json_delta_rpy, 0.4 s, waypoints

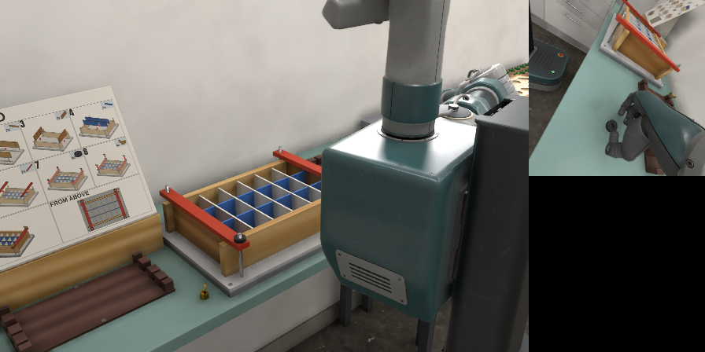R 344 -627 -5, 0 0 -100, 43 90 0, 19, tips 17 23 106, 17 71 108, 6 44 74, -10 40 66, -22 39 59. Base. Camera -253 630 660, 60 -67 -43, -76 -65 -3

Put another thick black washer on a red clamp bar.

{"arm": {"position": {"x": 2.3, "y": 0.4, "z": -22.7}, "rotation": {"roll": 0.3, "pitch": -0.4, "yaw": 0.5}, "thumb": {"thumb_x": -0.3, "thumb_y": 0.4, "thumb_z": 0.0}, "index": {"index_x": -0.2, "index_y": 0.0, "index_z": -0.1}, "middle": {"middle_x": 0.0, "middle_y": 0.0, "middle_z": 0.1}, "ring": {"ring_x": 0.0, "ring_y": -0.1, "ring_z": -0.4}, "little": {"little_x": 0.2, "little_y": -0.1, "little_z": 0.1}}, "base": {"forward": 0.0, "left": 0.1, "turn_left": 0.0}}
